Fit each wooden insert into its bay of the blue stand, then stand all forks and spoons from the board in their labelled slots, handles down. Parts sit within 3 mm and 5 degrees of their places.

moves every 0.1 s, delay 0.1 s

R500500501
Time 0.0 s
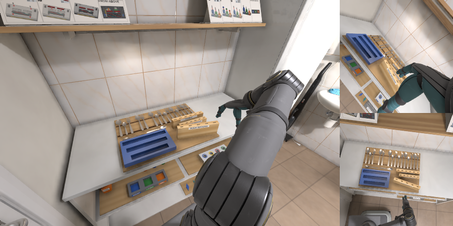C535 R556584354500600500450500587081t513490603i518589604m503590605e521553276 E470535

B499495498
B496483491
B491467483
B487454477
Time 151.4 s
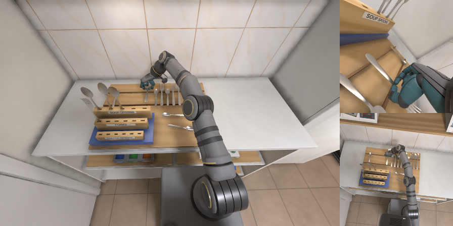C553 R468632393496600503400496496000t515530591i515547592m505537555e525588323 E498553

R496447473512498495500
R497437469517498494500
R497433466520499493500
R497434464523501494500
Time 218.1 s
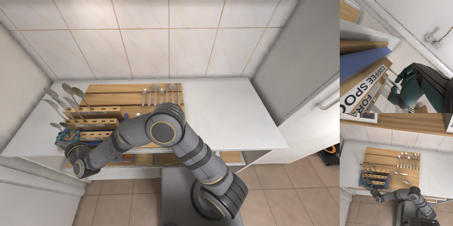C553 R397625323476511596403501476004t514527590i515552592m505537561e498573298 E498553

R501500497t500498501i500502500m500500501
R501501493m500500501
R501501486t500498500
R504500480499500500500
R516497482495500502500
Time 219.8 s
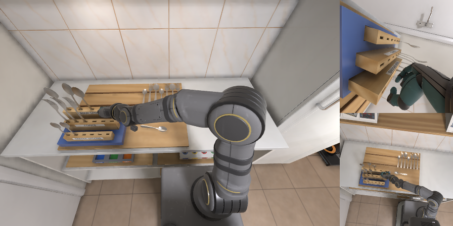C553 R435619350478556580403497476007t514525590i515554592m505537562e532553291 E498553

R549503564482502488500
R550506562481503488500e499511523
R552508560481504489500e497515527
R554511557479505490500
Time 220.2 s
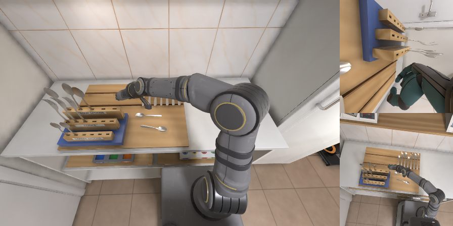C553 R449621370488572568403505478007t514525590i515554592m505537562e534556297 E498553

R557514554479506491500
R560517550477507493500
R563519546477508495500
R565521541476509497500
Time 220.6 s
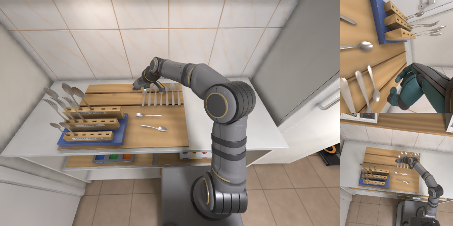C553 R466625386499586551402510481007t514525590i515554592m505537562e534562307 E498553

R567523537476509499500
R567526532476510501500
R566528528476510502500
R558532521478510503500
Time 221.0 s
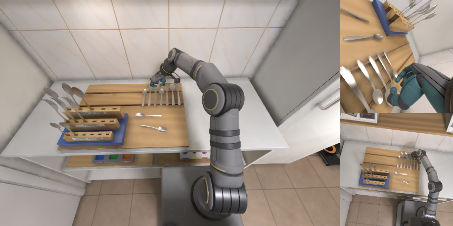C553 R486632398505596527401508488007t514525590i515554592m505537562e537574319 E498553

R548534516481508503500
R532532509487506502500
R518528505
R507519501
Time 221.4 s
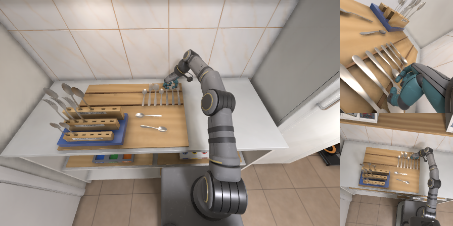C553 R502642403503600505400503496007t514525590i515554592m505537562e540589328 E498553

R502510500
hold
hold
hold
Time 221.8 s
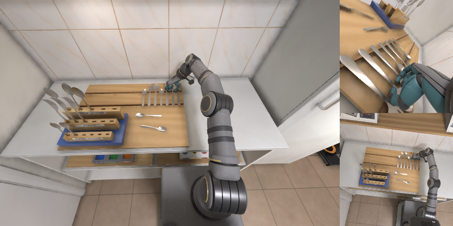C553 R504647403503600503400503497007t514525590i515554592m505537562e540592329 E498553

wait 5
R499503498t500505500i500495500
R499505496
R499505496i500495500
R500503497i501494499
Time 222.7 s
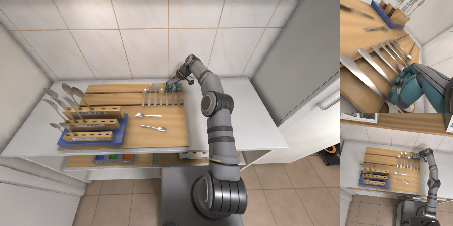C553 R503648403503600503400503498003t514528590i515551592m505536562e540592329 E498553

hold
Rt500498500i500499499
Rt501501498i500498498m500500498
Rm500500497
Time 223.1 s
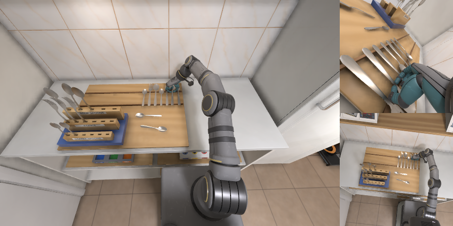C553 R503648402503600503400503497000t514529590i516547592m505536562e541591328 E498553

Rt501504498i500497499
Rm500500497
Rt500503500
Rm500500497
